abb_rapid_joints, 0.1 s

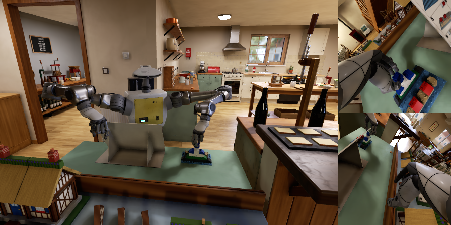R joints 126 112 -107 133 115 -58 -2, 463 -358 259, -2 -1 -100, 71 70 -2, 34, tips 13 16 134, 16 86 135, 7 47 80, -11 43 71. L joints 75 84 -73 139 80 -46 24, 512 190 130, 0 1 -100, -58 82 1, 29, tips 15 -27 134, 26 -73 135, 7 -71 135, -11 -46 60. Torso joints 543. Base. Camera 1336 -342 637, -88 37 -30, 38 92 0
T_ROB_R: MoveAbsJ [126.1,111.6,-106.8,133.4,115.3,-58.3,-1.5], vmax, fine, tool0;
T_ROB_R: g_MoveTo 34.1;
T_ROB_R: Set_thumb [12.9,15.8,133.9];
T_ROB_R: Set_index [16.1,85.6,135.2];
T_ROB_R: Set_middle [6.9,46.6,79.9];
T_ROB_R: Set_ring [-10.7,43.4,71.5];
T_ROB_L: MoveAbsJ [75.4,83.7,-72.8,139.4,79.9,-45.9,23.9], vmax, fine, tool0;
T_ROB_L: g_MoveTo 28.9;
T_ROB_L: Set_thumb [14.7,-26.8,133.6];
T_ROB_L: Set_index [26.2,-72.5,135.2];
T_ROB_L: Set_middle [7.0,-71.4,134.7];
T_ROB_L: Set_ring [-10.7,-46.4,59.8];
Set_torso [543.3];
Set_base [0.0,0.0,0.0];

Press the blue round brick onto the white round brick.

T_ROB_R: MoveAbsJ [126.0,111.6,-106.8,133.4,115.3,-58.2,-1.5], vmax, fine, tool0;
T_ROB_R: Set_thumb [12.7,15.9,133.9];
T_ROB_R: Set_index [16.1,86.4,135.7];
T_ROB_R: Set_middle [6.8,46.6,79.9];
T_ROB_R: Set_ring [-10.5,43.2,71.0];
T_ROB_L: MoveAbsJ [77.3,84.4,-71.6,139.1,83.4,-47.0,22.8], vmax, fine, tool0;
T_ROB_L: g_MoveTo 46.4;
T_ROB_L: Set_thumb [13.2,-17.7,133.7];
T_ROB_L: Set_index [26.1,-82.8,135.2];
T_ROB_L: Set_middle [7.0,-83.6,134.6];
T_ROB_L: Set_ring [-10.7,-43.9,65.9];
Set_base [0.1,0.1,0.0];
